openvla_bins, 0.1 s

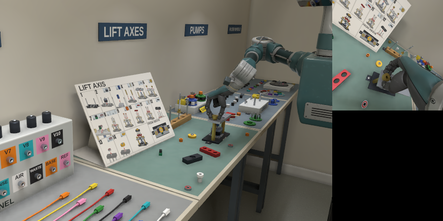R 204 21 1384, -3 96 27, -78 -19 59, 22, tips 14 28 125, 24 64 126, 6 65 125, -10 43 56, -22 42 51. Base. Camera 504, 5 -96 -27

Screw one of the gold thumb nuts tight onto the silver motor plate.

129 127 128 130 93 119 17 128 132 127 127 125 127 128 126 128 128 127 132 128 127 131 128 128 128
